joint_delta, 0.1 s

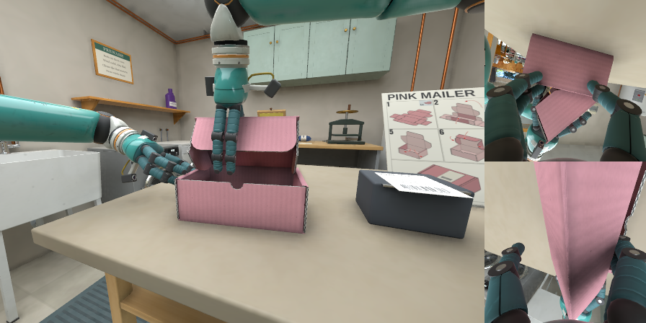R joints 115 40 -75 91 -99 88 91, 558 -16 125, 32 -3 -95, -91 26 -32, 126, tips 0 -73 145, 12 72 147, -12 71 147. L joints 85 47 -60 54 -36 83 9, 568 84 70, -28 -87 -41, 96 -22 -19, 68, tips 0 43 146, 12 -42 147, -12 -42 146. Torso joints 430. Base. Head -4 10. Camera 194 -7 161, 98 -7 -18, -7 -100 0

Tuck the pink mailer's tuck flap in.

R505500492504475497511499t500499500i500497501m500497501 L496500496502487494485485t500498500i500500500m500506500 B500500500
